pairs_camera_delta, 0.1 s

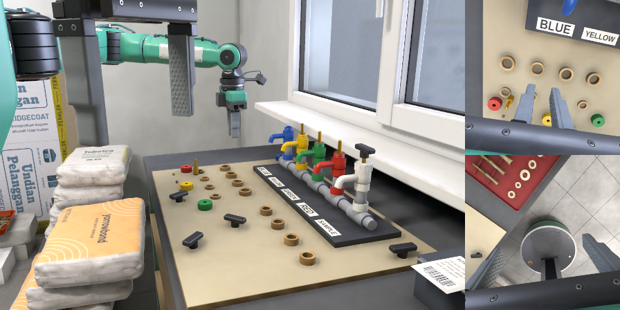R -73 -34 330, 1 96 28, -41 26 -87, 110. L 3 -64 1122, 2 96 28, 28 26 -92, 22. Base. Camera 403, -2 -96 -28

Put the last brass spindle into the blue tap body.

R: position x=+0 y=+0 z=+0 rotation rx=-0.1 ry=+0.0 rz=+0.0 | L: position x=-53 y=+18 z=+23 rotation rx=-0.2 ry=+0.0 rz=+0.2 | base forward=+0 left=+0 turn_left=+0.0
